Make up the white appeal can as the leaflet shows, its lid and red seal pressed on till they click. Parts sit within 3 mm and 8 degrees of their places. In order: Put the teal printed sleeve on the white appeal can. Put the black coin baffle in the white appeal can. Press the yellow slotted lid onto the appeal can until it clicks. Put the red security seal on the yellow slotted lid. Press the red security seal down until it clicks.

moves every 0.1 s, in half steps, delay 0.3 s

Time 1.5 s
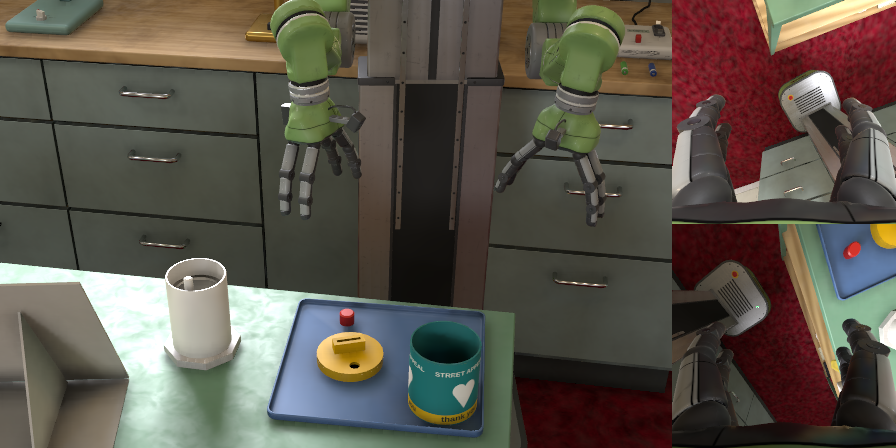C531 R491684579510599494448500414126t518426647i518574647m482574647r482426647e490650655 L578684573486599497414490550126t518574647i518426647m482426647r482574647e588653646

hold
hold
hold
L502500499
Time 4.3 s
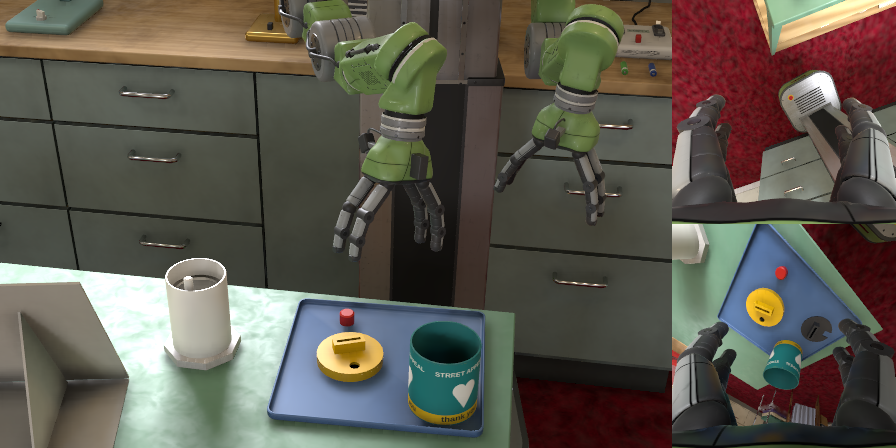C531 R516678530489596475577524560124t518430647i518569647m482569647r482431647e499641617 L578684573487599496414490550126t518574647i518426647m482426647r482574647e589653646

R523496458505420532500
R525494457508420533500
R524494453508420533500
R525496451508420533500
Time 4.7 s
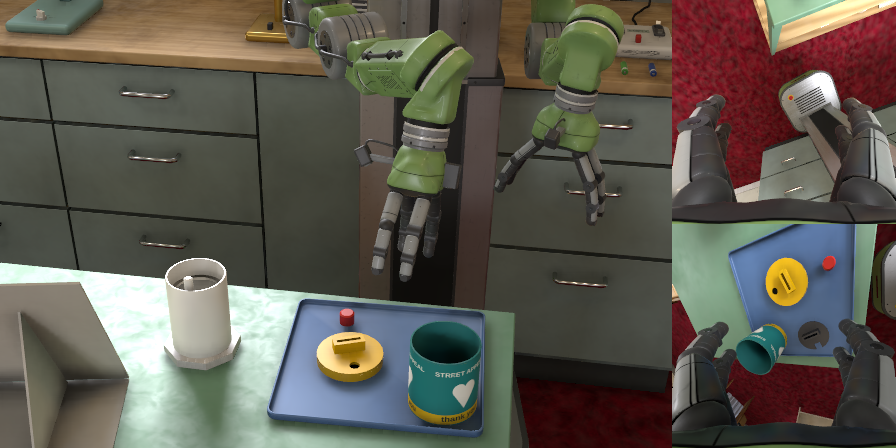C531 R521677520484594470520533592124t518430647i518569647m482569647r482431647e503637610 L578684573487599496414490550126t518574647i518426647m482426647r482574647e589653646

R529496448508422535500
R530496445508426535500
R528496446509434531500
R525498449507446525500
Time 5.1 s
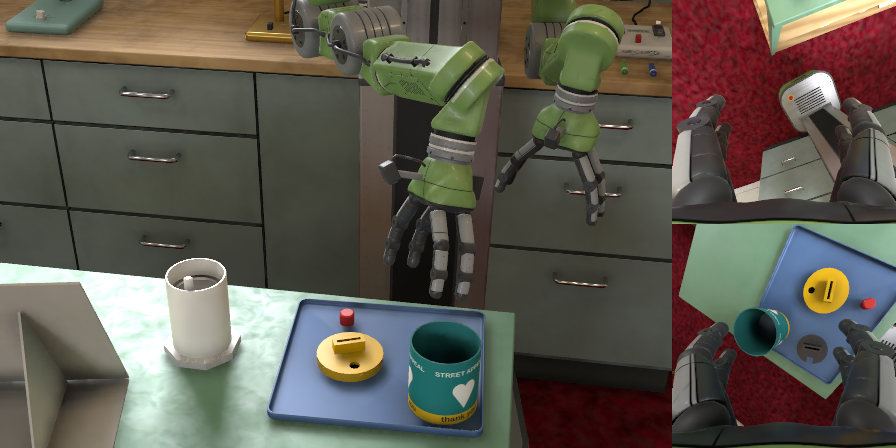C531 R527676509480592466455523586124t518430647i518569647m482569647r482431647e508632602 L578684573487599496414490550126t518574647i518426647m482426647r482574647e589653646

R521500456505464517500
R516502468501480510500
R508506483499492502500
R499508498
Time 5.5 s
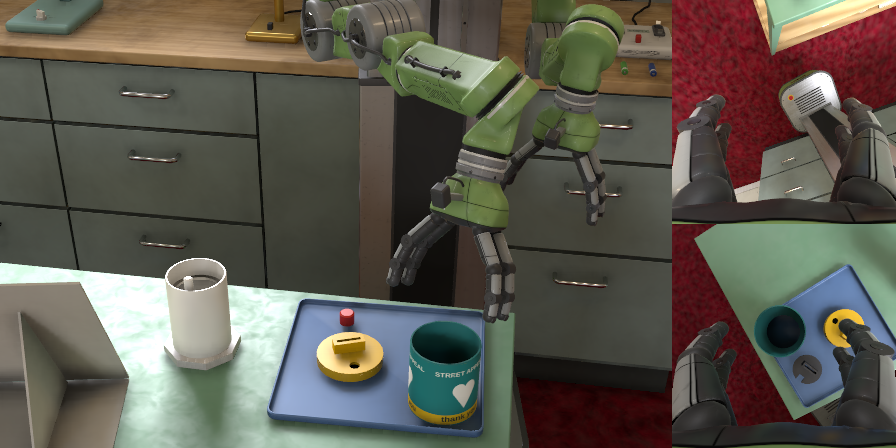C531 R533676497476589462418502558124t518430647i518569647m482569647r482431647e514625592 L578684573487599496414490550126t518574647i518426647m482426647r482574647e589653646

R497504503
hold
hold
hold
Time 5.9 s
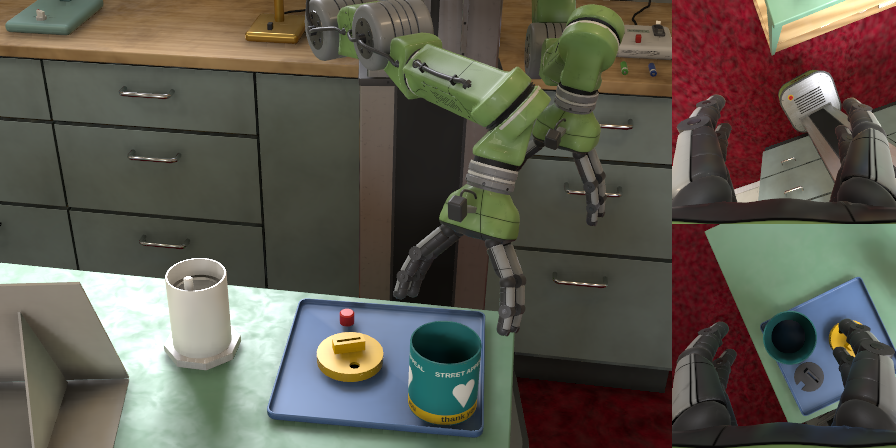C531 R535677493476589461415500553124t518430647i518569647m482569647r482431647e517624588 L578684573486599496414490550126t518574647i518426647m482426647r482574647e589653646

hold
hold
hold
R497496505
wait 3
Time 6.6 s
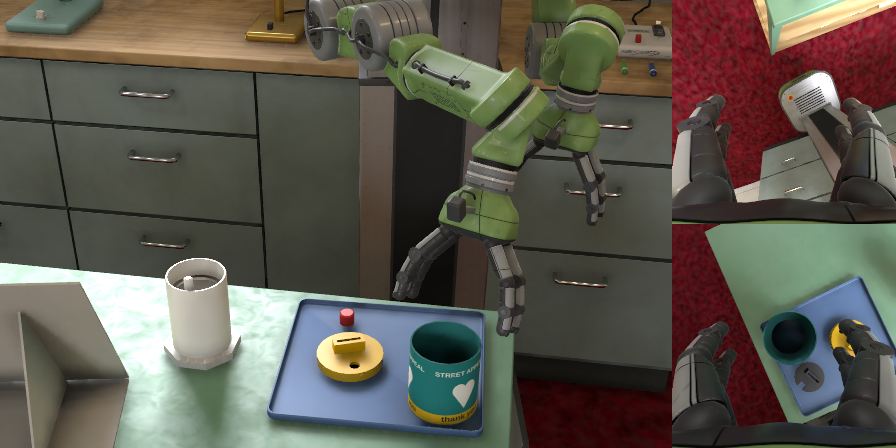C531 R535678493476589461415500553124t518430647i518569647m482569647r482431647e516624588 L578684573486599496414490550126t518574647i518426647m482426647r482574647e589653646

R489526505t500506500i500495500m500495500r500505500e495528504 Le499498498
R481554508t500512500i500489500m500489500r500511500
R485566506t500512500i500488500m500488500r500512500
R494562502t500508500i500489500m500489500r500511500
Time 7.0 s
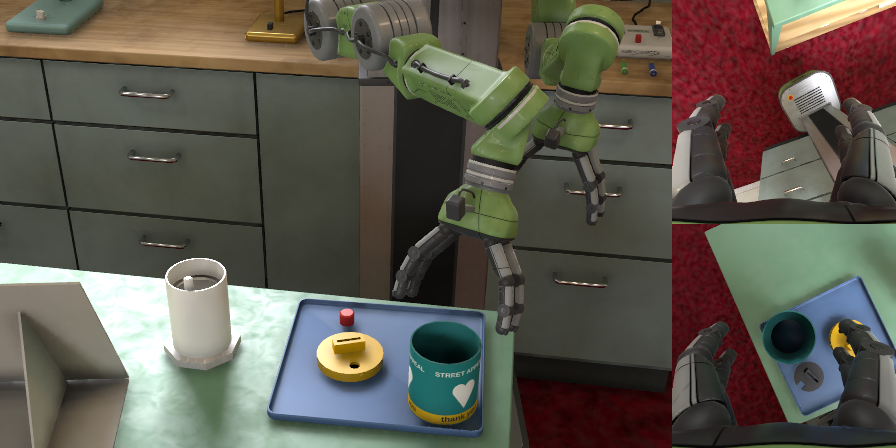C531 R534678494476589461415501553123t518430647i518569647m482569647r482431647e516624588 L578684573486599496414490550126t518574647i518426647m482426647r482574647e589653646

R499554502t500505500i500489500m500489500r500511500
R499536502t500504500i500489500m500489500r500511500
R499518502t500505500i500489500m500489500r500511500
Rt500507500i500496500m500496500r500504500
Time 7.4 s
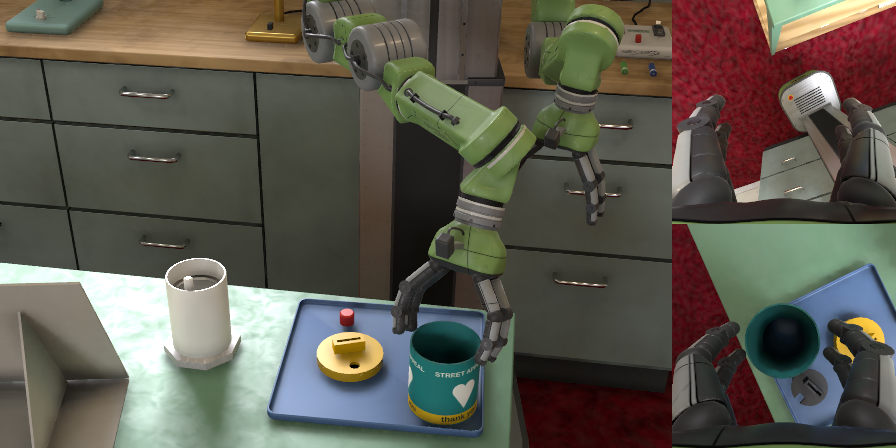C531 R532692494476589461415500553096t518444647i518555647m482555647r482445647e515632589 L578684573486599496414490550126t518574647i518426647m482426647r482574647e589653646

Rt500508500i500501500m500501500r500499500
Rt500499500i500498500m500498500r500502500
Rt500499500i500491500m500491500r500508500
Rt499500500i500489500m500490500
